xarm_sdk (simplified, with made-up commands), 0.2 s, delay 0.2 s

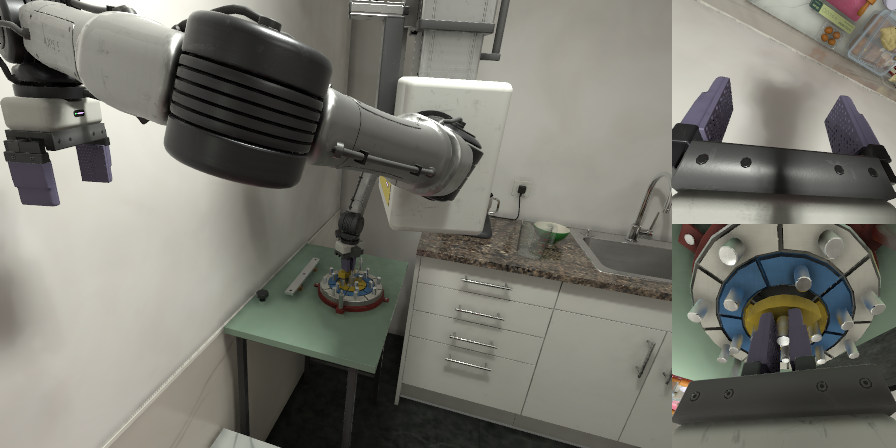R 140 -451 914, 0 0 -100, -80 -60 0, 13. L 525 358 1427, 0 0 -100, 0 100 0, 94. Base. Camera 183 814 1572, 1 -93 -36, -100 -3 6
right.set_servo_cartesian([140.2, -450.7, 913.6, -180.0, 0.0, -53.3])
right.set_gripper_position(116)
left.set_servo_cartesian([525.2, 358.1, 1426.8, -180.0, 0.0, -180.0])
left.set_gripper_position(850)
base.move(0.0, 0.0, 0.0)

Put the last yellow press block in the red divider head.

right.set_servo_cartesian([140.2, -450.5, 900.7, -179.9, 0.1, -52.6])
right.set_gripper_position(0)
left.set_servo_cartesian([525.5, 358.0, 1426.8, -180.0, 0.0, -180.0])
